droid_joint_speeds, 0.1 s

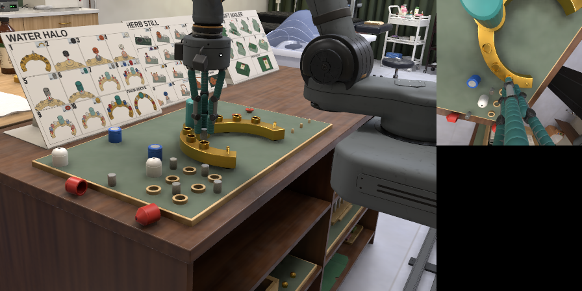R joints -15 15 15 125 -12 47 7, 497 41 98, 0 1 -100, -35 -94 -1, 16. Torso joints 704. Base. Camera -78 850 426, 52 -78 -35, -82 -56 4

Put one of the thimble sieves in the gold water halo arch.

[-0.01, 0.01, 0.09, 0.04, 0.04, -0.15, 0.04, 0.91, 0.000, 0.000, 0.000, 0.00]
